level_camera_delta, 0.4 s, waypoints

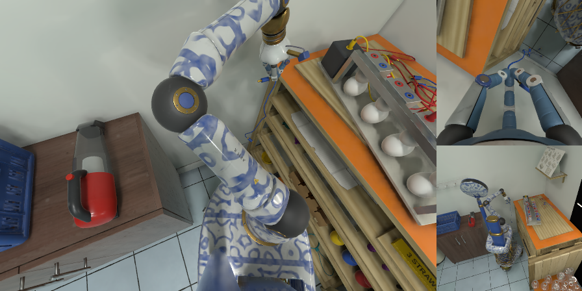R 199 428 494, 32 94 11, -89 34 -31, 0, tips 0 -5 148, 5 4 149, -6 4 149. Base. Head 3 63. Camera 1372, 0 89 46, 100 0 0

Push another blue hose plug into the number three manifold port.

R500400500500500500515t500516490i479487484m521488485 E499500
